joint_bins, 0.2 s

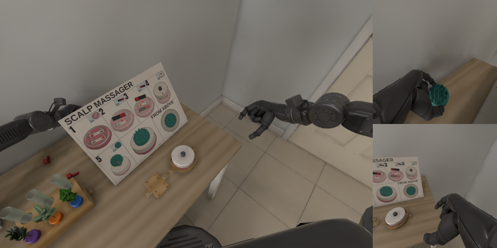R joints 61 91 -81 122 86 -25 39, 381 -295 202, 0 54 -84, 100 1 0, 46, tips 15 5 125, 15 88 126, 6 43 74, -10 40 66, -22 39 59. L joints 73 44 -102 59 109 -14 28, 646 291 82, 15 -54 -83, -97 -26 0, 32, tips 14 -14 124, 18 -78 126, 6 -44 68, -10 -40 61, -21 -40 55. Torso joints 356. Base. Head -12 51. Camera 69 -17 662, 61 -14 -78, -22 -98 0

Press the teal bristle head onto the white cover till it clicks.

128 128 128 128 128 128 128 122 128 128 128 128 128 128 128 128 128 128 128 128 128 128 128 156 143 106 156 105 126 165 45 128 128 128 128 128 128 128 128 127 128 128 127 128 128 127 127 128 128 128 128 128
